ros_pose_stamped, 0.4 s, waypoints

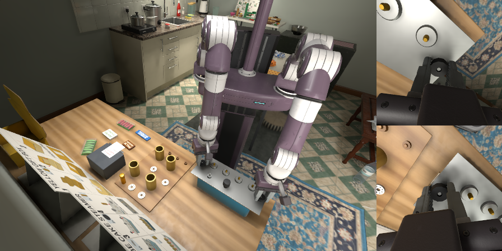R 384 -117 101, 0 0 -100, -47 88 0, 27. L 478 131 97, 0 0 -100, -14 99 0, 28. Base. Camera 928 -77 746, -75 -16 -64, -26 96 6
right_pose: {position: {x: 0.3845, y: -0.1169, z: 0.1006}, orientation: {x: -0.244, y: 0.970, z: -0.001, w: 0.002}}
right_gripper: {position: 0.0270}
left_pose: {position: {x: 0.4782, y: 0.1306, z: 0.0967}, orientation: {x: 0.069, y: -0.998, z: 0.000, w: 0.001}}
left_gripper: {position: 0.0281}
base: {forward: 0.0000, left: 0.0000, turn_left: 0.000}

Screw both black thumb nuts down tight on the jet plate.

right_pose: {position: {x: 0.3840, y: -0.1161, z: 0.1008}, orientation: {x: -0.318, y: 0.948, z: 0.000, w: 0.001}}
right_gripper: {position: 0.0371}
left_pose: {position: {x: 0.4781, y: 0.1310, z: 0.0965}, orientation: {x: 0.146, y: -0.989, z: 0.002, w: -0.002}}
left_gripper: {position: 0.0431}
